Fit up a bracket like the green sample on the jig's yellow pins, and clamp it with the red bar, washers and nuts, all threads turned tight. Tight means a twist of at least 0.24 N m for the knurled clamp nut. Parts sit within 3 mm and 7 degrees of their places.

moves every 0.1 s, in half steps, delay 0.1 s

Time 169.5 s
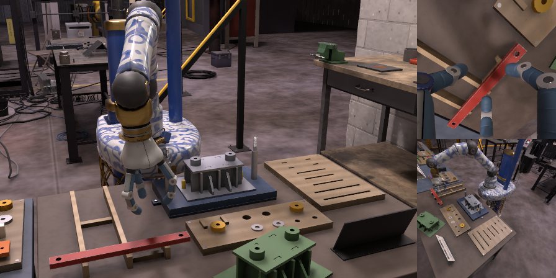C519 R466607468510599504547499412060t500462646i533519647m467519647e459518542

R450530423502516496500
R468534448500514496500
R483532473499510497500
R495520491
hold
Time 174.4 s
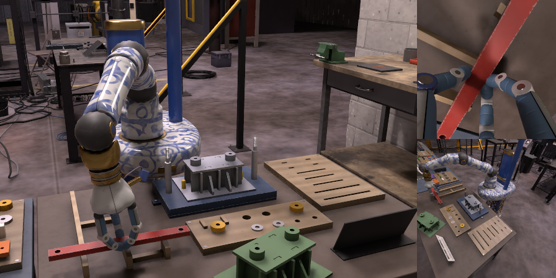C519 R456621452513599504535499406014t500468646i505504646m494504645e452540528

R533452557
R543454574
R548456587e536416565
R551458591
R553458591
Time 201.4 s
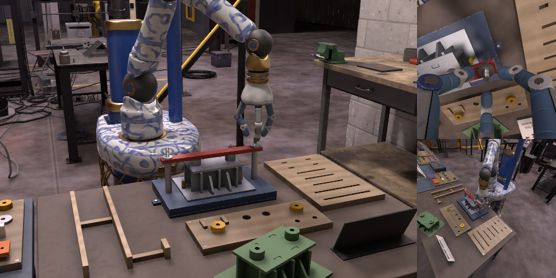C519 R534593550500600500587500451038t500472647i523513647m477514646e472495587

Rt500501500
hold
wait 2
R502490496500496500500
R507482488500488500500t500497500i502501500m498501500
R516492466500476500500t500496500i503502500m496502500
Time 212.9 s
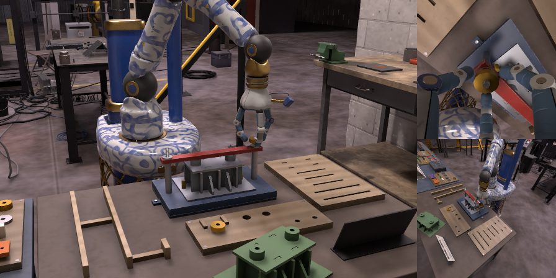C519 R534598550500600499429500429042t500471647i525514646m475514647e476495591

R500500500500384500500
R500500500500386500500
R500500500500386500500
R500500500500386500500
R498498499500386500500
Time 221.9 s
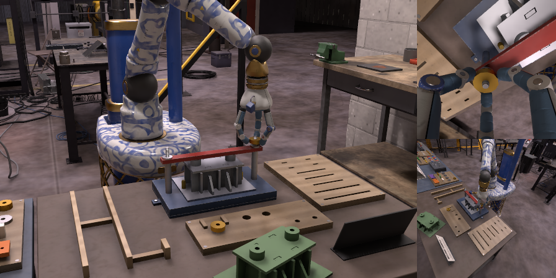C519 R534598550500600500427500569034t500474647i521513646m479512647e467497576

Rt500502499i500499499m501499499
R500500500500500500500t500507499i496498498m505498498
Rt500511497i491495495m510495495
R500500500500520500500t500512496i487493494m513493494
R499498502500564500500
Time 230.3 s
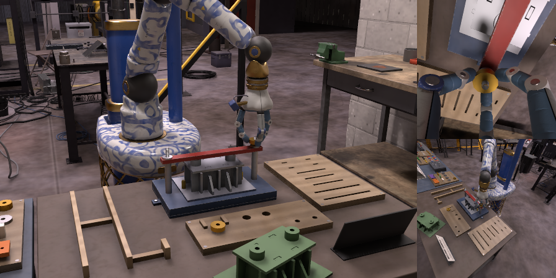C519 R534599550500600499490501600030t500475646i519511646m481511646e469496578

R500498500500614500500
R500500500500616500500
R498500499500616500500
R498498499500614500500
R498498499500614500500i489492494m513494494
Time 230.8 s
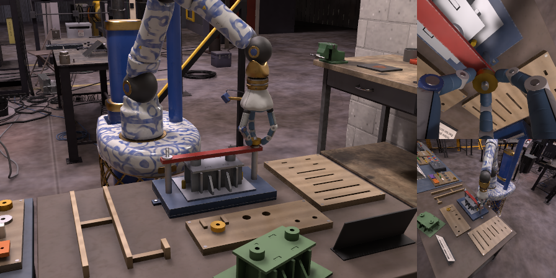C519 R534599550501600499581500558030t500475646i518512646m480511646e471496582

R498500499500614500500
R497500501500614500500
R497498501500614500500
R497498501500616500500
R497498501500616500500
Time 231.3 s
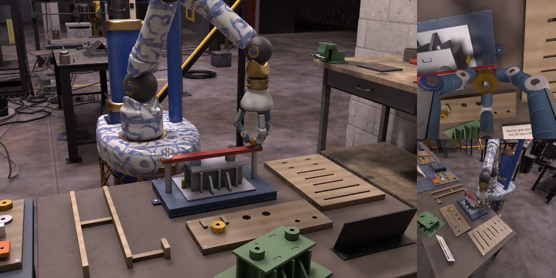C519 R534599550501600499592499460030t500476646i519512646m481512646e473496585

R497498501500614500500
R497500501500614500500
R499500502500614500500e510500517
R499498502500614500500
R499498502500614500500
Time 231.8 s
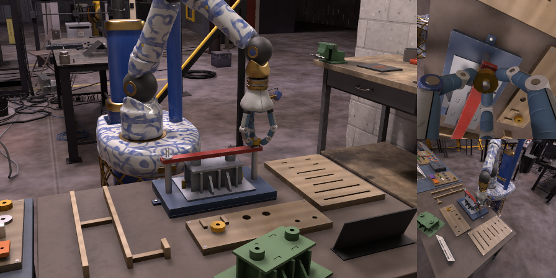C519 R534599550500600499512499401030t500476646i520511646m481512646e475496588

R499498502500616500500i487493494m511492494
R501498503500616500500
R501498503500614500500
R501498503498614499500
R502498501498614499500
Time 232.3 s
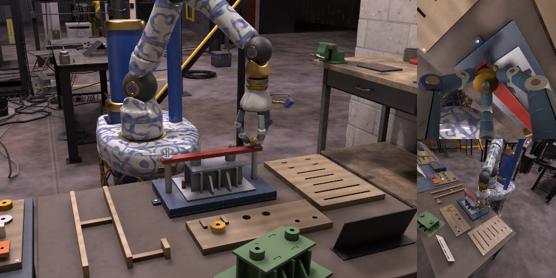C519 R534599550500600500420500440030t500476646i519512646m481511646e477496591

R502498501500614500500t500504499i493496498m506496498
R502498501500614500500t500501500i499500500m501500500
R500498500500590500500t500499500i501500500m499500500
R500500500500546500500t500498500i501501500m499500500
Rt500497499i501501499m498500499
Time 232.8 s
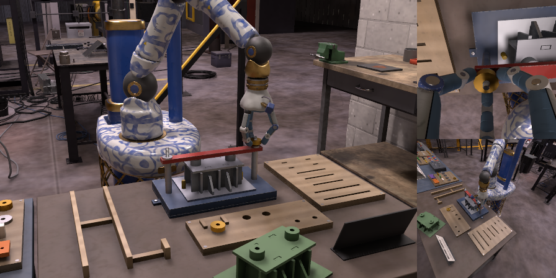C519 R534599550500600500404500526033t500475646i521512647m480513647e479496595

Rt500497500i501501500
Rt500499500i501501499m498500499
R500498500500476500500
R500498500500432500500t500501500
R500500500500398500500t500500501i502501500m498501500
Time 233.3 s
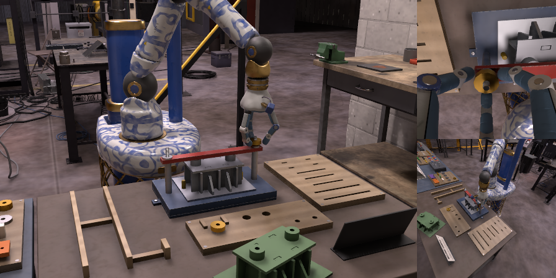C519 R534599550500600500401500516037t500472646i522514646m477513646e479496595

R500500500500386500500i503501501m498501501
R500500500500384500500t500499501
R500500500500386500500t500499500
R500500500500386500500
R499500502500386500500
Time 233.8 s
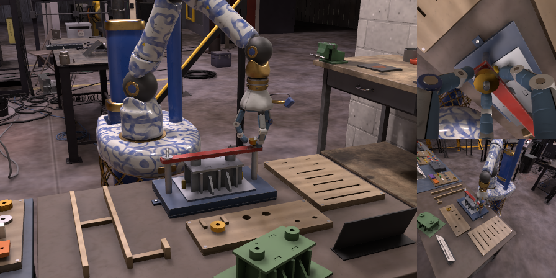C519 R534599550500600499435499424041t500472647i525515647m475514646e477496591

R499500502502386501500
R500498500502386501500
R501500498500386500500
R500500500500386500500
R500500500500384500500e496500494
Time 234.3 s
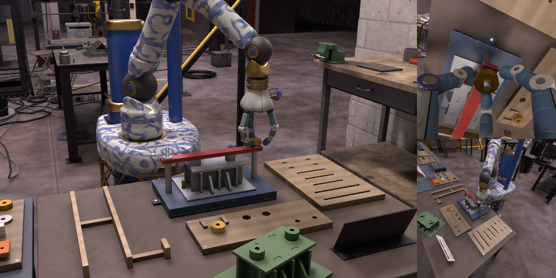C519 R534599550500600499533499406041t500471647i525515647m475514646e475496588

R500498500502384501500
R499498502502386501500
R500500500500386500500
R500500500500386500500
R500500500500386500500
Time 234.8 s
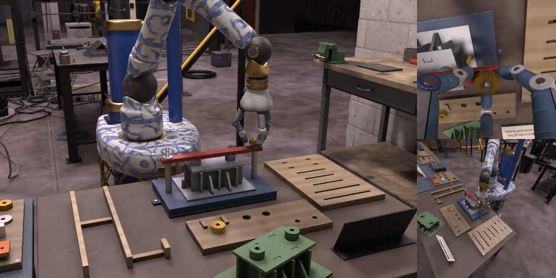C519 R534599550500600499598499481041t500471647i525515647m475514646e473496586

R500500500500386500500
R499500502500386500500
R499500502500386500500
R500500500500386500500
R500500500500384500500
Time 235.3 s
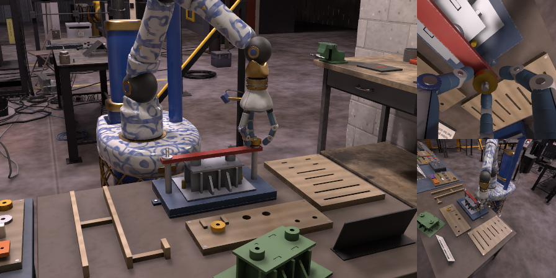C519 R534599550501600499566500575041t500471647i525515647m475514646e471496582

R500500500500384500500
R500500500500386500500
R500498500500386500500
R500498500500386500500t500505500i495497500m504498500e495500491
R499500502500386500500
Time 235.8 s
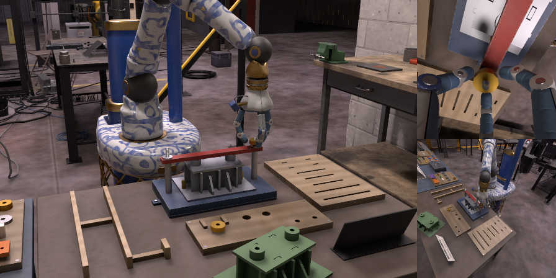C519 R534599550500600500468501595041t500471647i525515647m475514646e469497578

R499500502500410500500t500505500m504498500
R498500499500454500500t500501500i495497500m504498500
Ri500499499m504498500
Rt500500499m504498500
Rt500507498i492495497m505497498
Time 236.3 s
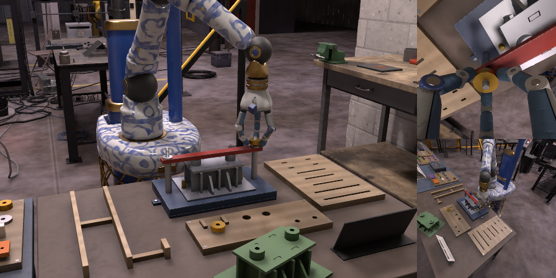C519 R534599550500600499426501567033t500474647i522513647m481511647e468497576

Rt500517493i479487490m517490491
Rt500522490i472484484m523486485
R500500500500524500500
R500498500500566500500i475485485
R500498500500596500500
R500498500500606500500t500521490i474484484m524486485
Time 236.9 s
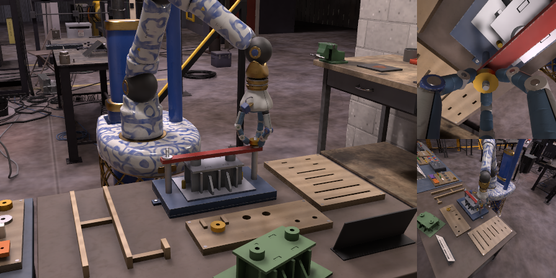C519 R534599550500600499449501586029t500476646i519512646m482510646e468497577

R500498500500606500500t500524488i471482481m527485482
R500498500500608500500t500526486i468481478m530483479
R498498499500608500500t500528485i467480476m531483477
R497498501500606500500
R497498501500606500500
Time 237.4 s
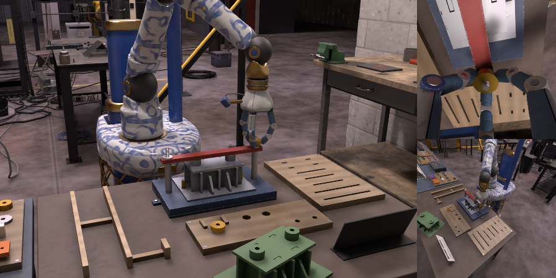C519 R534599550501600499543500590028t500477646i518512646m482510646e470496581

R497498501500608500500
R497498501500608500500
R497498501500606500500
R497498501500606500500
R497498501500608500500
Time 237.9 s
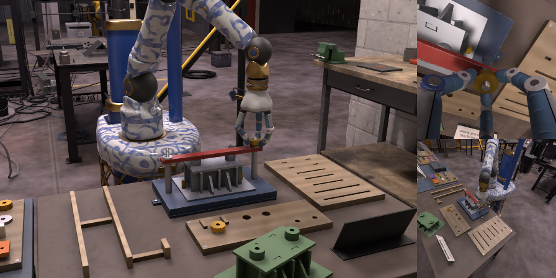C519 R534599550501600499599499516028t500477646i518512646m481511646e472496584

R499498502500608500500
R499498502500608500500
R499498502500606500500
R499498502500606500500
R499498502500606500500t500526486m533482476
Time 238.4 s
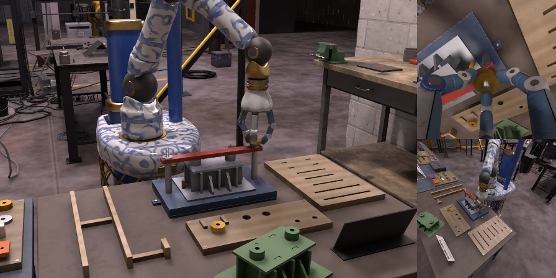C519 R534599550500600499569499427028t500477646i518513646m481511646e474496586

R499498502500608500500
R499498502500608500500
R499498502500608500500
R499498502500596500500
R499498502500574500500
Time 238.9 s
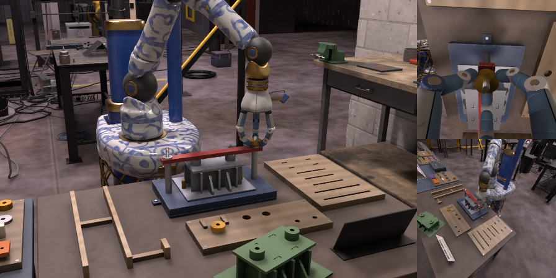C519 R534599550500600500479500402028t500477646i519512646m482511646e476496589

R501498503500558500500
R501498503500554500500
R502498501498552499500t500524488i471481480m529483480
R502498501498552499500t500526486i468479476m532482476
R502498501500554500500m532481476
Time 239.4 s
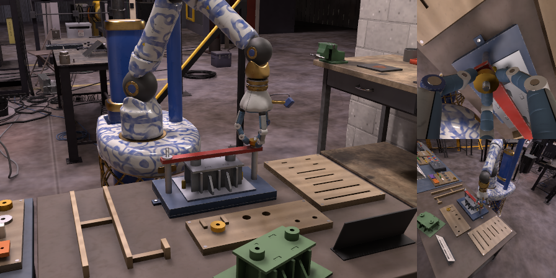C519 R534599550500600499432500426028t500477646i519512646m482512646e477496591

R502498501500554500500i467480476
R502498501500554500500i466481476m530480477
R503498499500554500500
R501498498500554500500i464483476m528478477
R501496498498554499500
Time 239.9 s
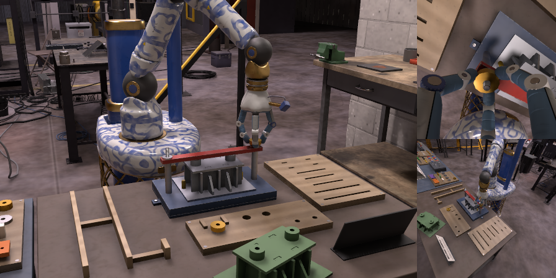C519 R534600550500600500406500466029t500477646i522509647m485514645e478496592

R502496496500546500500i463486476m527477478
R502498496501532498500
R501498498500524500500i463486475m525474477
R502496501500520500500i464487476m526472476
R502498501500518500500
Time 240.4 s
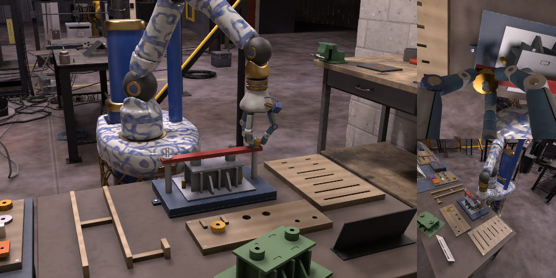C519 R534600550500600500400500498028t500477646i520508646m486516645e478496593

R502498501500518500500i464488477m524470476
R502496501500526500500i464489477m523469476
R502496501500540500500i464490477m523467476
R500500500500496500500
Rt501526486i464491478m521465476
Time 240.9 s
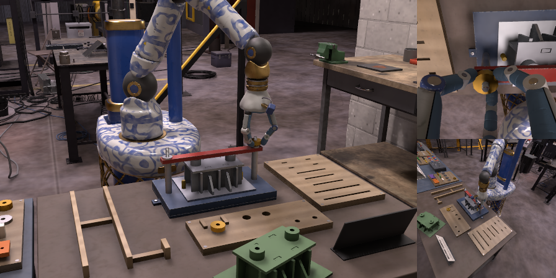C519 R534600550500600500402500520028t500477646i519508646m487518645e479496594

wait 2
Rt501527486i467490479m523466475
Rt501522489i473489484m520471480
R503498503t500509497i489497496m510490495
Rt500499500i501500500m500500501
R501496503t500499500m499500500
R501496503t500498500i501500500m498500500
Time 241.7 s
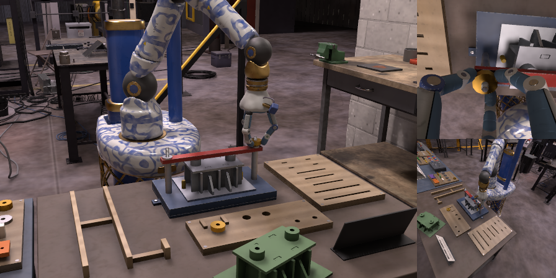C519 R534599550500600500400500509030t500476646i518511646m484517646e479496594

R500486500t500498499i500501499m497499499
R500474500t500495499i504503499m494501499
R500468500t500495500i507504499m492500500
R500470500m492499500
R500480500i504502501m495498501
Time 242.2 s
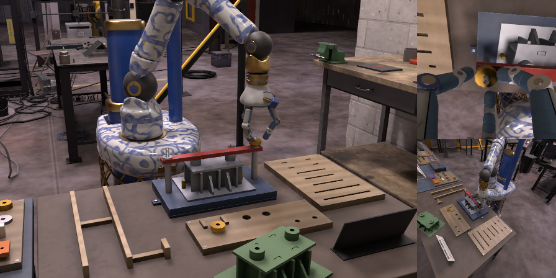C519 R534595550500600500400500509040t500471646i523514646m478518646e477495594

hold
hold
R500500500m500499500
R500498500
R497490497500492500500
R494482489500482500500
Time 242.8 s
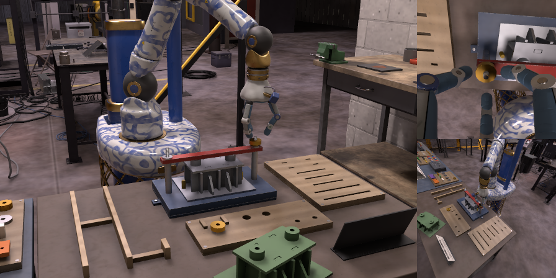C519 R534592550500600500400500509046t500469646i527516647m473516647e476495595

R485486463500468500500
R475500435500454500500
R466518415500448500500
R462530409500448500500
R461534406500448500500
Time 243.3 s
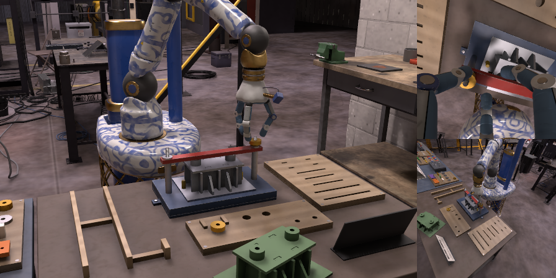C519 R529591538500600500403500477046t500469646i527516647m473516647e476496590

R459534405500448500500
R459534405498448499500
R460534408498448499500
R461534406498448499500
R461536406498448499500
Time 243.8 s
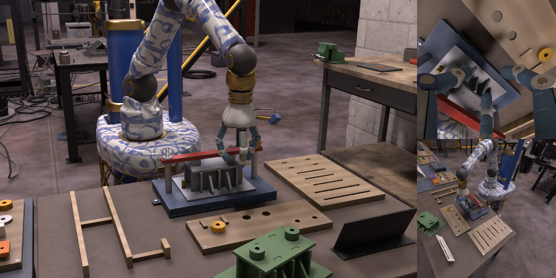C519 R519600513500600500424500436046t500469646i527516647m473516647e480502574

R461536406498450499500
R462536409498450499500
R464540414498448499500
R468546422498448499500
R478544448498458499500
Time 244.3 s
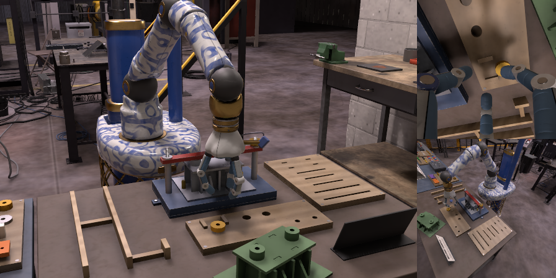C519 R509610489500600500461500408046t500469646i527516647m473516647e479513556

R489536474498472499500
R497520492498486499500
hold
hold
hold
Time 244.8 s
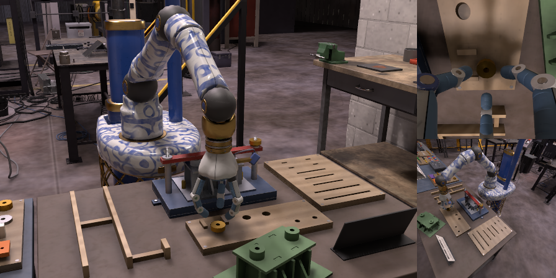C519 R506618481500600500482500402046t500469646i527516647m473516647e478520548

hold
R500510500
R500522500
R500532500
R500538500t500502500i497498500m503498500
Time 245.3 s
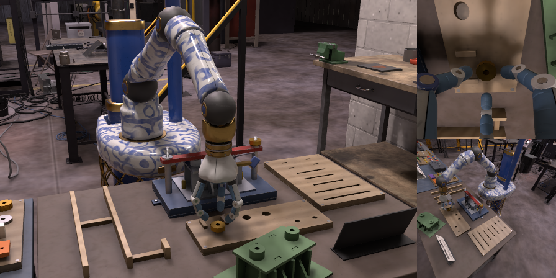C519 R506621481500600499482499402046t500469646i527516647m473516647e478520548

R500536500t500504500i496497500m504497500
R500528500i495497500m504497500
R499514502t500504500i495497500m505498500
Rt500504500i495497500m505498500
Rt500504500i495497500m505498500
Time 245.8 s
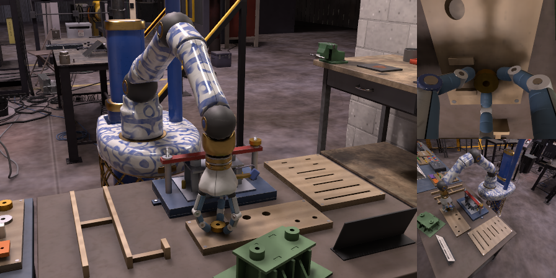C519 R506628481500600500482500402035t500474646i522512647m478513647e479524546

Rt500504501i499500500m501500500
Rt500502499i495498498m504497498
R500500500t500506497i489494495m511494495
Rt500511494i483490491m517490491
Rt500512495i483490491m518490491
Rm517491492
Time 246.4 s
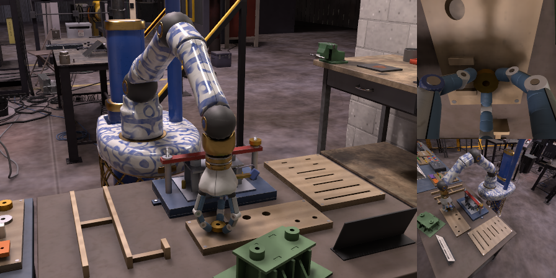C519 R506628481500600499482500402030t500476646i520511647m480511646e479524546

Rm516491492
R500496500
R500488500500498500500
R499474502500492500500
R494460508500482500500
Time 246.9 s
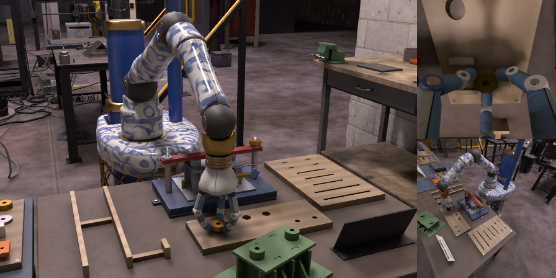C519 R506627481500600499483500402029t500476646i520510646m481511646e479523546

R489450515500472500500
R484446524500466500500
R476450531502464501500
R471454540502464501500
R468456545502462501500
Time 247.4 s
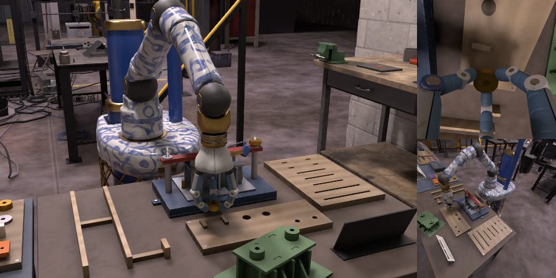C519 R503615486500600499507499400029t500476646i520510646m481511646e474514552

R465458548500462500500
R464460550500464500500
R463462552502464501500
R463462552502462501500
R463462552502462501500
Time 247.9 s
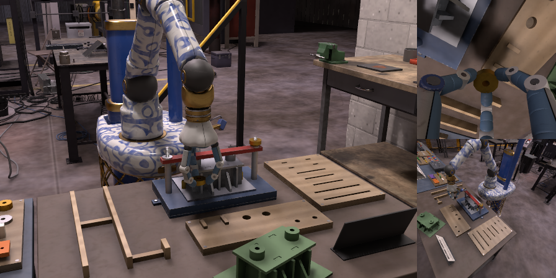C519 R494604498501600499540498408029t500476646i520510646m481511646e464502563

R463462554502464501500
R463462554502464501500
R461462553502462501500
R461462551502462501500t500512495i483492492
R463464552502464501500
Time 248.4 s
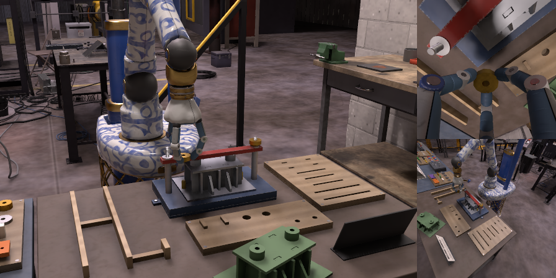C519 R484595512501600499569499427029t500476646i520510646m481511646e455493578

R464466550502464501500
R467472547502462501500
R473488539502464501500
R479502530501468503500
R487514516501476503500
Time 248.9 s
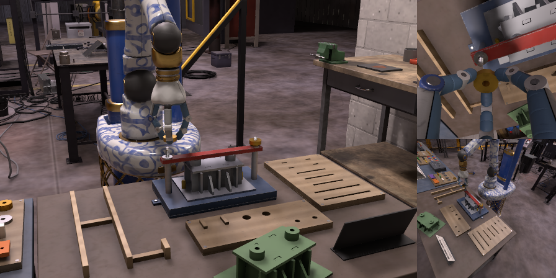C519 R475588525501600499589499454029t500476646i519511646m480511646e449489593

R494518508502486501500
R499514502502494501500
R500504500
hold
hold
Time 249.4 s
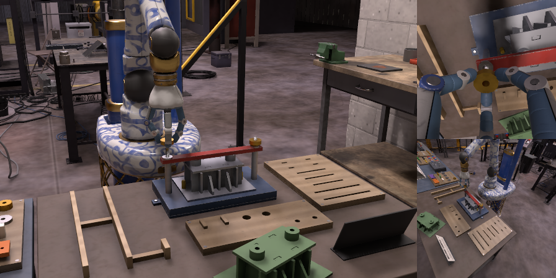C519 R473591527500600500594500466029t500476646i519511646m480511646e449489593

R500500500
R501504498
R501508498
R501510498
R500510500
R499510502
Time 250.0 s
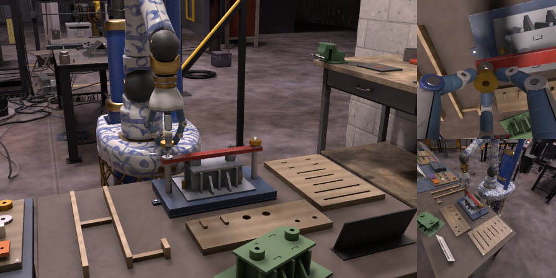C519 R473593527500600500594500465029t500476646i519511646m481511646e449489592

R500512500
R500510500
R500510500
R499510502
R500510500
